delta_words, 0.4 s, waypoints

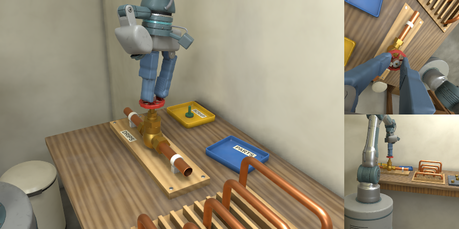R -50 300 674, -13 98 -18, -66 -22 -72, 26. Camera 458, 0 46 89, 100 0 0

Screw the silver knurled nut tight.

R right 6 down 2 ccw 45 tipleft 1
